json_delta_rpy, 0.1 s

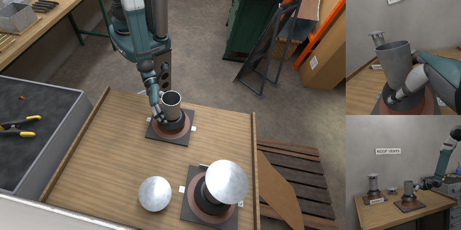R 138 568 104, -39 70 -59, 82 56 11, 96, tips 15 -11 123, 22 110 122, 4 104 126. Base. Camera 382 941 729, -32 -47 -82, -83 55 1

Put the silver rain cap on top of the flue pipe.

{"arm": {"position": {"x": 1.5, "y": -1.5, "z": 3.4}}}
